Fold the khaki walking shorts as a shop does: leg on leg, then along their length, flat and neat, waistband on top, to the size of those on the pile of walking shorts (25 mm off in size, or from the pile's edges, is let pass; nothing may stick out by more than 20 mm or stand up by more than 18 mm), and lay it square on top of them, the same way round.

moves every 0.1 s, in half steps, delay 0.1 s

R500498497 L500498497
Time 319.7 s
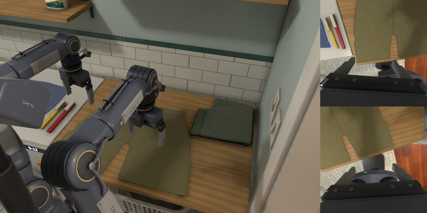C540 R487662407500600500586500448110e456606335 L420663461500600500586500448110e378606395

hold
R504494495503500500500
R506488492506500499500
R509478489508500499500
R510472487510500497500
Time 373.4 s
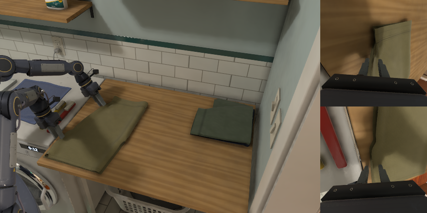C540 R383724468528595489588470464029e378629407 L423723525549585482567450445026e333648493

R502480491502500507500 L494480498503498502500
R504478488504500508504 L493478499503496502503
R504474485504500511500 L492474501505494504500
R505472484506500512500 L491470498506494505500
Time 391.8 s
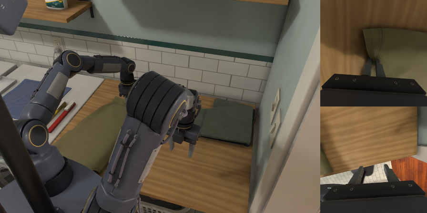C540 R517682409500600500589500454060e497577349 L456728530498600492471492405011e407638483

L498504493
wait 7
L496498492
L496492489
L494484488500500500500
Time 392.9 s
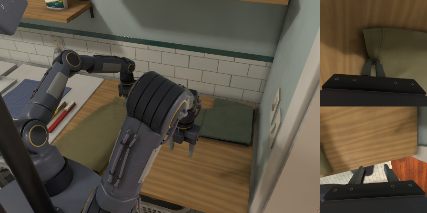C540 R517682409500600500589500454060e497577349 L456728529497600492471492405011e407637483

L496478489
L497472488501500498500
L497470488
L496470486
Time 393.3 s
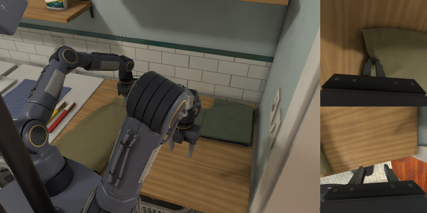C540 R517682409500600500589500454060e497577349 L455723527498600493470493405011e405633483

L496472486501500498500
L497472488
L496474489
L497478490502500501500
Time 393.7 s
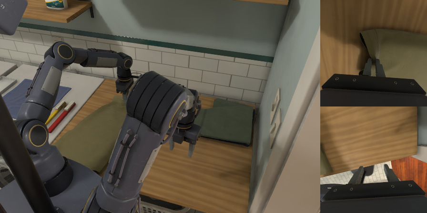C540 R517682409500600500589500454060e497577349 L454718525499600494470494405011e402627481

L499482492
L499488494
hold
hold
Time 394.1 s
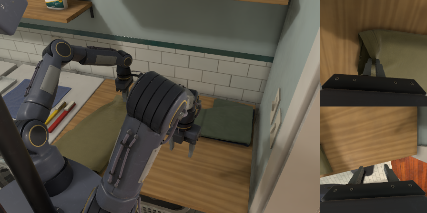C540 R517682409500600500589500454060e497577349 L454715524498600494471494405011e401624480

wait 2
L500504500
L500510503
L501516506
L502518507
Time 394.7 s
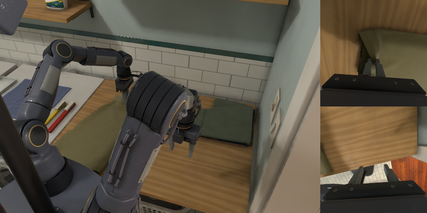C540 R517682409500600500589500454060e497577349 L454716525498600494470494405011e402625480

L502520507498502499500
L504522508497502500500
L503524510
L504524508
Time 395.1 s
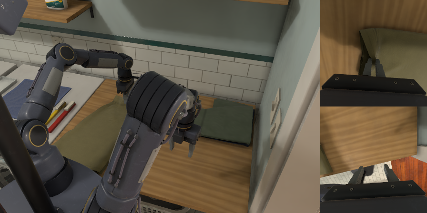C540 R517682409500600500589500454060e497577349 L455720526498600493470493405011e404630482

L501522508500500500500
L501518508
L502516507
L503512505500500500510
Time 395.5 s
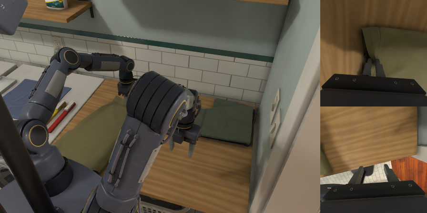C540 R517682409500600500589500454060e497577349 L456726529498600492470492405011e406634483

L502508501499500502505
hold
L498498499500500500500
L498498499501500498503
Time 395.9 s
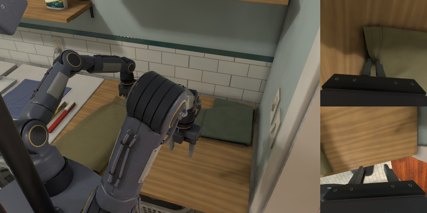C540 R517682409500600500589500454060e497577349 L456728530497600492470491405018e407637483

L500498500
L500498503500500500511
L502498504
L502500504500500500505
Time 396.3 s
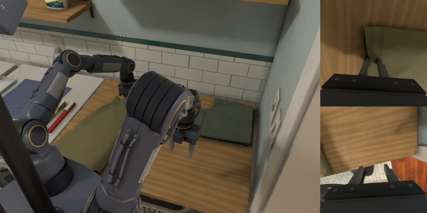C540 R517682409500600500589500454060e497577349 L456727530498600492470492405027e407637483

L502500504
L500498503500500500506
L502498504
L502498504500500500505
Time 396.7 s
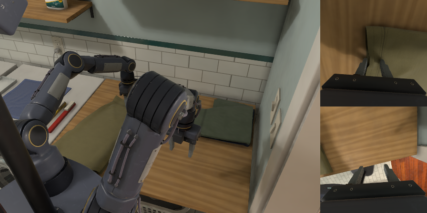C540 R517682409500600500589500454060e497577349 L457728532498600492470491405038e408639483

L502498504
L502498504500500500505
L502498504
L502498504
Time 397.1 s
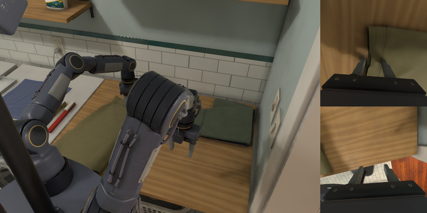C540 R517682409500600500589500454060e497577349 L457728533498600491470491405048e409640483

L500498503
L500496503
L496488502503496500500
L494478498503492500500
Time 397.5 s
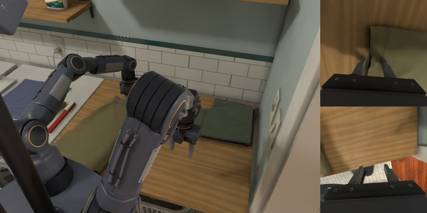C540 R517682409500600500589500454060e497577349 L457727534498600491470491405048e410641483

L488466496504490498500
L488462493504488498500
L487456494506486499500
L487454494504486501500
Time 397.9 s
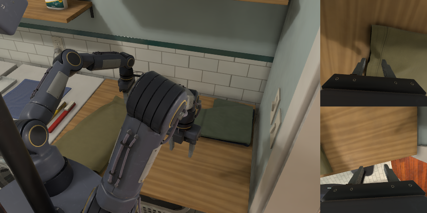C540 R517682409500600500589500454060e497577349 L456723534499600493475493403048e407635483

L487452494506486499500
L487454494504486498500e475468493
L487454494504484498500
L487458494503486500500
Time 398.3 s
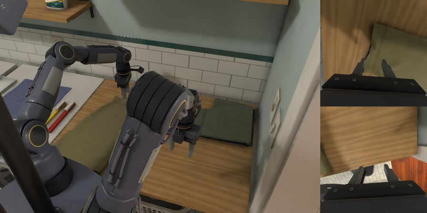C540 R517682409499600500589500454060e497577349 L453712533500600498486498401048e402626481

L489464494503490500500
L491470495503492500500
hold
hold
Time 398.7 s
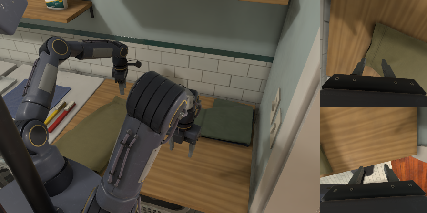C540 R517682409500600500589500454060e497577349 L451705532500600500495500400048e399620479

L500498497
hold
hold
hold
L501498498
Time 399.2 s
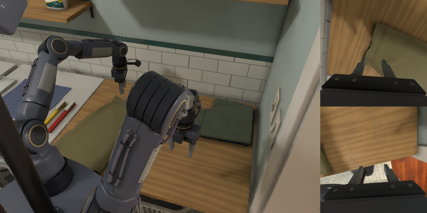C540 R517682409500600500589500454060e497577349 L451705532500600500495500400048e399620479

L505498497 B500501502
L512498492 B501501504
L517498491500502500500 B501502507
L524500489500504500500 B502502509
L528498487500506500500 B502503512
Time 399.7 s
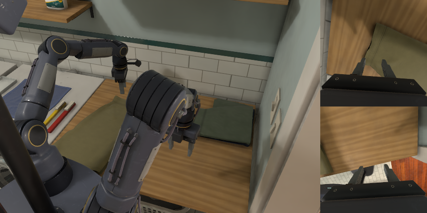C540 R516682411500600500589500455060e497577350 L451705532500600500496500400048e399620479

L534498483500506500500 B502503513
L541498481500506500500 B502504515
L545498479501508498500 B503505517
L549498477501508498500 B504505520
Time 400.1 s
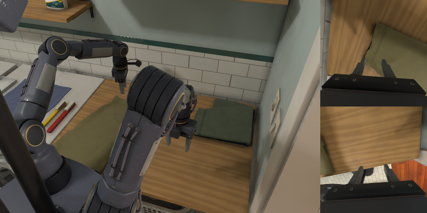C540 R514682415500600500591500458060e497577354 L451705532500600500495500400048e399621479

L550500476500508500500 B503505520
L557498474500508500500 B503506522
R500498497 L561498472500510500500 B504506523
L560498473500510500500 B504506524
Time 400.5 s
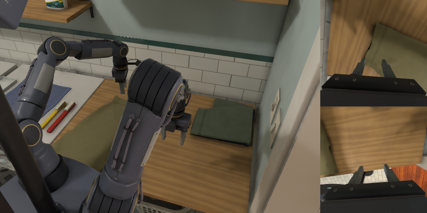C540 R510682423500600500593500464060e496577361 L451705532500600500495500400048e397622480

L564500471500510500500 B504506524
L565498470500510500500 B504507525
L563498469500510500500 B504507525
L564498471500510500500 B504507525
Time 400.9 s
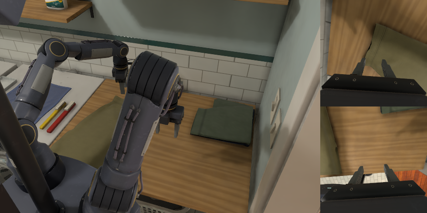C540 R504682432500600500595500470060e495577370 L452705532500600500495500400048e397623480

L562498470501510498500 B504506525
L564498471501510498500 B504506525
L561500472500510500500 B504506524
L559498470500510500500e539518496 B504506523
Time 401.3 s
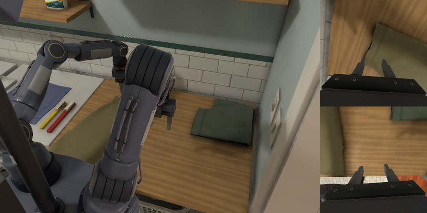C540 R498682441500600500597500477060e493577378 L451705532501600500495500400048e396625480

L554498474500508500500 B504506521
L551498477500508500500 B503506520
L549498477500508500500 B503505519
L542498480501506498500 B503504518
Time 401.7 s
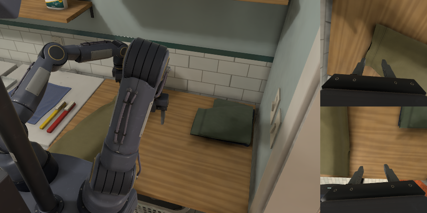C540 R491682449500600500599500483060e491577385 L452705532500600500495500400048e395628480

L539498480501506498500 B503504516
L537500483500506500500 B502504514
L527498486 B502503511
L522498489500504500500 B502502509
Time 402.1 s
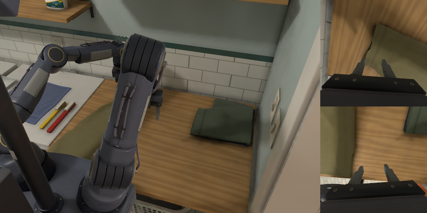C540 R486682454500600500599500488060e489577390 L452705532500600500495500400048e395629479

L517498491 B501502507
L511500493 B500501505
hold
hold
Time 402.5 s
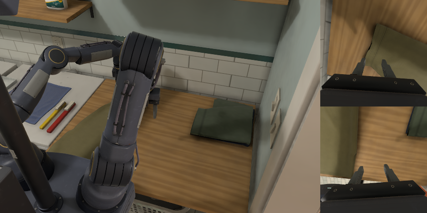C540 R484682456500600500599500490060e488577393 L452705532500600500495500400048e395630479

hold
hold
R497500513500502500500 L496498499498490499500
R496502530500504503500 L492498501498480499500
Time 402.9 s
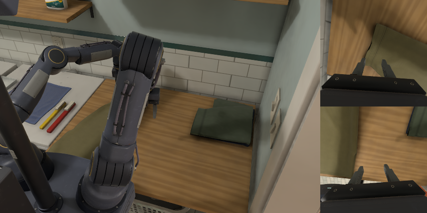C540 R484682456500600500600500490060e488577393 L451705532500600500495500400048e395630479

R498504542500504503500 L488500503498472499500
R498506544502504504500 L488500503498470499500
R497506546502506504500 L488498503497470498500
R494508549502506504500 L488498503497468498500
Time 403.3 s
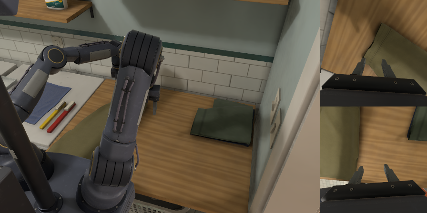C540 R484683464498600500599502488060e487579400 L450705533501600499513499401048e394630479

R495508552500506503500 L488500503497466498500
R496508556502506504500 L488500503497464498500
R498510557502506504500 L488500503497462498500
R497512559503506502500 L486500502497462498500
